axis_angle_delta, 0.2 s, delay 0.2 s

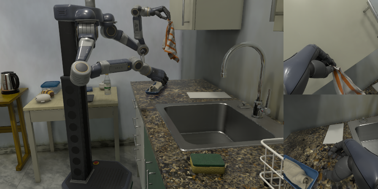R 462 -81 1032, 0 77 -64, 100 0 0, 42, tips 15 18 124, 21 75 125, 4 76 125, -13 76 122, -28 77 109. L 505 201 1391, 70 -14 -70, -71 0 -71, 0, tips 13 -47 123, 22 -54 127, 3 -47 125, -13 -47 122, -28 -49 109. Base. Camera 555 -1472 1334, -14 95 -27, 99 14 -1

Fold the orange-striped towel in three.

right position: 0.0 0.0 0.0; gripper: 4.2; thumb: 0.0 0.0 0.0; index: 0.0 0.0 0.0; middle: 0.0 0.0 0.0; ring: 0.0 0.0 0.0; little: 0.0 0.0 0.0
left position: 0.0 0.0 0.0; thumb: 0.6 -3.0 -1.7; index: -0.3 2.3 -1.0; middle: 0.2 0.8 -0.5; ring: 0.0 -0.1 0.0; little: 0.0 0.0 0.0
base: 0.0 0.0 0.0
